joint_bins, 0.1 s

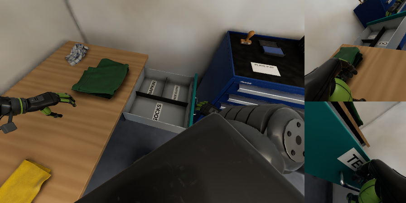R joints -59 49 12 90 18 26 10, 225 -492 700, 47 -14 -87, 85 35 40, 30, tips 15 25 124, 21 69 126, 4 70 125, -12 68 121, -28 71 109. L joints 99 46 -127 84 -21 37 96, 516 175 901, 4 -20 -98, -24 95 -20, 60, tips 15 -9 124, 21 -84 125, 4 -84 125, -13 -85 122, -28 -87 109. Torso joints 428. Base. Head -31 57. Camera 80 -37 1384, 46 -28 -84, -52 -85 0

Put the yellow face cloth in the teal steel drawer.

128 128 128 128 128 128 128 79 128 128 128 128 128 128 128 128 128 128 128 128 128 128 128 128 128 128 128 128 128 128 159 128 128 128 128 128 128 128 128 128 128 128 128 128 128 128 128 128 128 128 128 128
